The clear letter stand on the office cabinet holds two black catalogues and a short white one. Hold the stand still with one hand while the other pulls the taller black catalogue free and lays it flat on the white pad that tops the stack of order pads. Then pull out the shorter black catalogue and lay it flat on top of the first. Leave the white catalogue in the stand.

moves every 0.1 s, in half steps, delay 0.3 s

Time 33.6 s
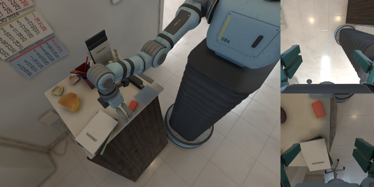C560 R464634309500600500571500429120e505595349 L631557245500600500429500571120e663519292

hold
L500502500
L504510496
L510522492502500498500
L516538486506502498500
L520556480508502498500
L521574474508504498500
L523592472508506496500
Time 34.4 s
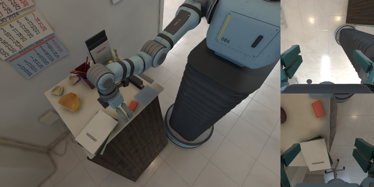C560 R464634309500600500571500429120e505595349 L632559244500600500429500571120e664521291

L519608474508508496500
L514622476508510496500
L504634480506514498500
L492646486504516502500
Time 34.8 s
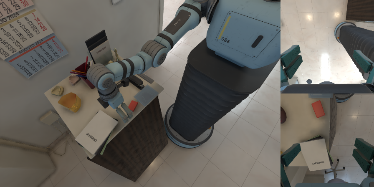C560 R464634309500600500571500429120e505595349 L636574239502600507431496572120e670530283

L474652491500514508500
L452646487496504518500
L426642479495490528500
L403638476495480538500
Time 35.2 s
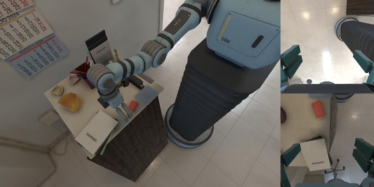C560 R464634309500600500571500429120e505595349 L637602235503599512438492578120e676552272

L388630480497476542500
L376624490501480544500
L378616502503498542500
L384606514499524540500
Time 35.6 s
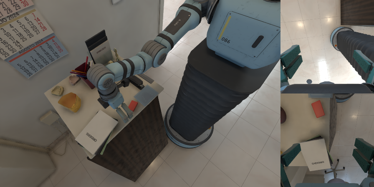C560 R465634309500600500571500429120e505595349 L621635231480597511436479574120e674592267

L381598526493548540500
L371588543487566542500
L369572555483572542500
L373554565479570540500
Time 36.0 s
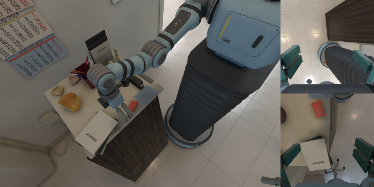C560 R464634309500600500571500429120e505595349 L600656232457589515445461574120e662614270

L375538573479568540500
L382526580479566540500
L390514584481562540500
L402506582483556538500
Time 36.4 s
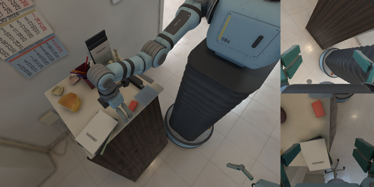C560 R464634309500600500571500429120e505595349 L574672242443575533500460592120e638630275

L412500580485552534500
L427494571487544530500
L439492563491536526500
L457492549492526520500
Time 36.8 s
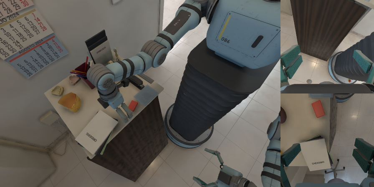C560 R464634309500600500571500429120e505595349 L551676259442564551550479584120e618634280

L471494535494518514500
L486496516496510508500
L496498506
hold
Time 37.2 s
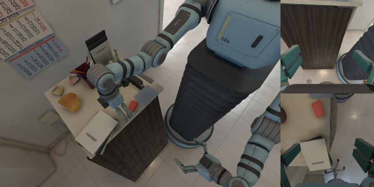C560 R464634309500600500571500429120e505595349 L538675273446557562574496568120e606633284

hold
hold
R490498504496506498500
R478494508490516498500
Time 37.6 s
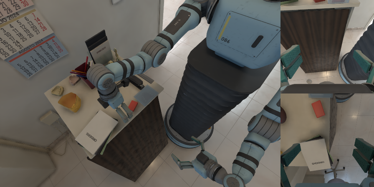C560 R464634309500600500571500429120e505595349 L536674275447556563577500564120e604633284

R460488517480528496500
R444482525472540493495
R429474537466552489500
R421464548462558487493
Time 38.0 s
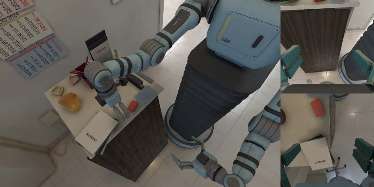C560 R462633309501600495565496424120e503595350 L536674275447556563577500564120e604633284

R419456562460564487500
R423452572462564485494
R434450585466564483500
R442452595472562481493
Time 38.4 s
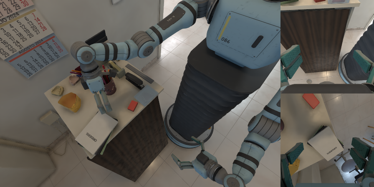C560 R447627317502596471532471410110e494594362 L536674275447556563576500564120e604633284

R454456607480562478500
R462464613486560478493
R466468621490562478500
R468474621492564480493
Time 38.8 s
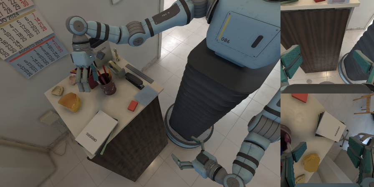C560 R434617335495587450486450415098e486596382 L536674275447556563577500564120e604633284

R466478619492568480500
R464478617492570480493
R460476611488570480500
R456474607484572482494
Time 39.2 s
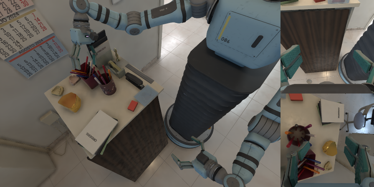C560 R427611360484584448443449436085e484595402 L536674275447556563577500564120e604633284

R454478603480572484500
R456480603478572484494
R462484605476572480500
R468492607476570476494
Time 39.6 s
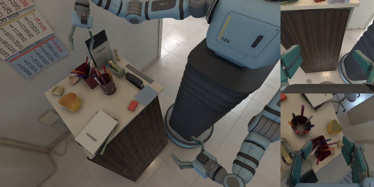C560 R417605385467581451412455485073e486590421 L536674275447556563577500564120e604633284

R478504608475568472500
R488516604477564470494
R500522594479558470500
R506524576483548472500
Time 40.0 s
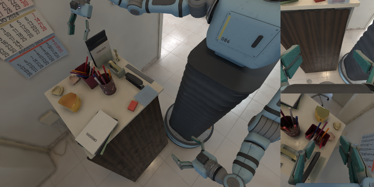C560 R411603404458579454410470531062e488586428 L536674275447556563577500564120e604633284

R507520554490532478500
R507516534494520484500
R506510514498510492500
R502504502502504498497
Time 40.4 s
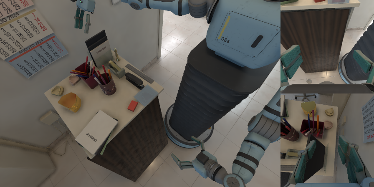C560 R411608422458581458425495566056e490582433 L536674275447556563577500564120e604633284

hold
hold
hold
hold
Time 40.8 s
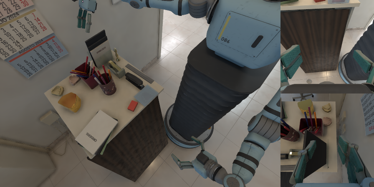C560 R411609425459582459429500570054e490581433 L536674275447556563577500564120e604633284

R502514502500500500497
R504532504500500500487
R506556508
R508578512502500498487
R510592514
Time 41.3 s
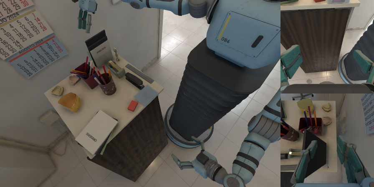C560 R412611426459582459429500571048e490581434 L536674275447556563577500564120e604633284

R510596514500500498492
R510590510
R508578508
R506564504502500500500
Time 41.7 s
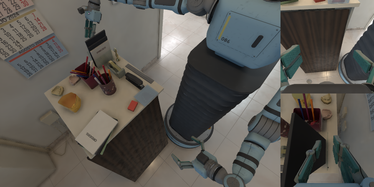C560 R413630428460583460429500570025e495588441 L536674275447556563577500564120e604633284

R502550502
R500542500
R500536500
R500528500
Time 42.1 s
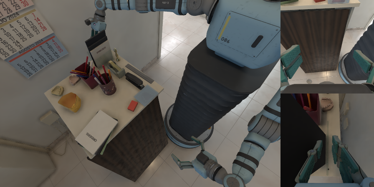C560 R414643429461583460429500570025e496592441 L536674275447556563577500564120e604633284

R500518500
R500508500
hold
hold
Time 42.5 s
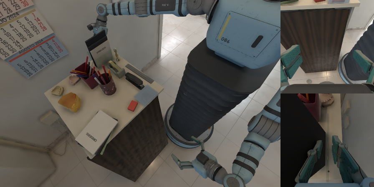C560 R414650429461583460429500570024e495596437 L536674275447556563577500564120e604633284

R500500500502500500476
hold
hold
hold
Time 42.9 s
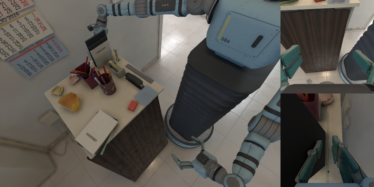C560 R414651429461583460429500570024e495596437 L536674275447556563577500564120e604633284

R502498500
hold
hold
hold
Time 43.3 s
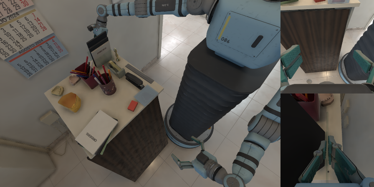C560 R414651429461583461429500570004e495596437 L536674275447556563577500564120e604633284

hold
hold
hold
R502496502
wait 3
R502490500
R502482500
R502472500
R504466500
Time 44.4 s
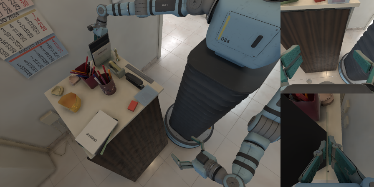C560 R414651429461583461429499570004e495596437 L536674275447556563577500564120e604633284

R504460500
R504458500498500500500
R502456500
R502456500
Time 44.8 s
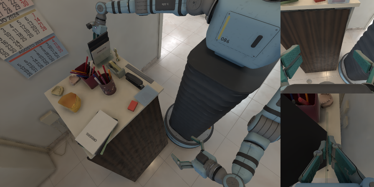C560 R414647429460583461429499571004e496594439 L536674275447556563577500564120e604633284

R502450500
R502448502
R502456502
R502466500
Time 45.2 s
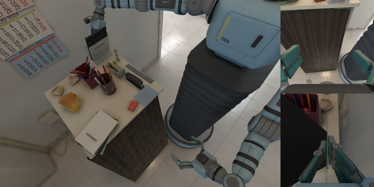C560 R414638429460583461429499571004e496590442 L536674275447556563577500564120e604633284

R502480500
hold
hold
hold
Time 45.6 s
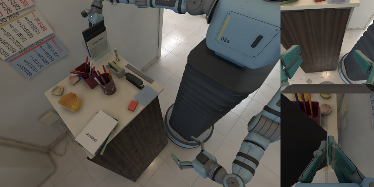C560 R414630430460583461429499570004e496586442 L536674275447556563577500564120e604633284

R502496500498500498500
hold
R504490496
R506480498498498500500
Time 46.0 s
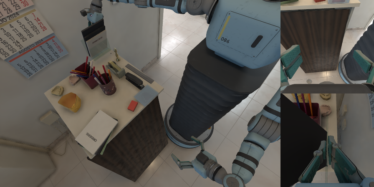C560 R414629430460583461429499571004e496586442 L536674275447556563577500564120e604633284

R512462498496494498500
R518444496496490496500
R524428488496486498500
R530414477496482498500
